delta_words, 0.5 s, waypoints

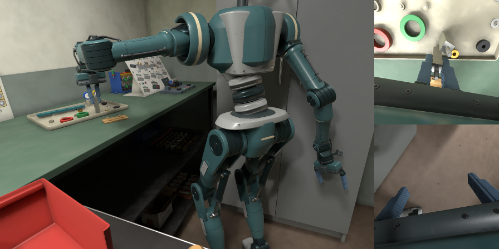R 694 687 931, 31 94 -16, 43 -29 -85, 110. L -406 202 923, 1 100 0, 80 0 60, 17. Base. Camera 1181, -2 34 94, 100 5 0

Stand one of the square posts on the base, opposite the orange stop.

R right 0 tipaway 0 L right 27 up 79 away 39 cw 6 close 8 B500500500
